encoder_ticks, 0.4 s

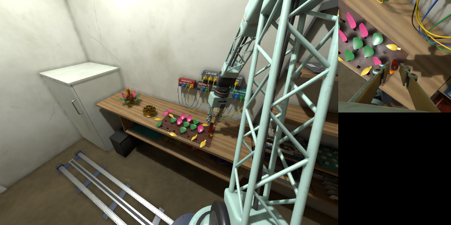R joints 33 28 120 0 32 -15, 556 -347 109, 0 0 -100, -32 -95 0, 39. Torso joints 18. Base. Head -20 37. Camera 62 181 682, 75 -27 -60, -34 -94 0
2428,2362,3415,2048,2415,1877,39,18,0,0,2048,1823,2465

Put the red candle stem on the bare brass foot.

2428,2372,3419,2048,2401,1877,39,18,0,0,2048,1824,2466
